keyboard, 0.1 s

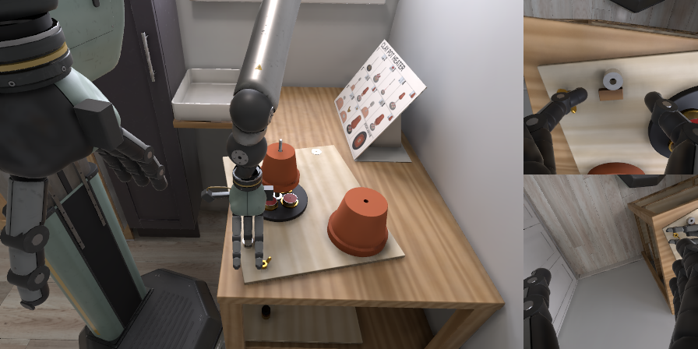R -156 233 206, 0 100 0, 30 0 95, 126, tips 0 -75 145, 23 74 147, 0 74 147, -23 74 147. L -24 577 485, 0 100 -2, -2 2 100, 61, tips 0 46 145, 23 -103 129, 0 -33 147, -23 -102 129. Base. Camera 642, 1 64 77, 100 -1 0

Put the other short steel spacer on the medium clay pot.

L> f2 x11 thumb 0 -1 0 middle 0 3 0
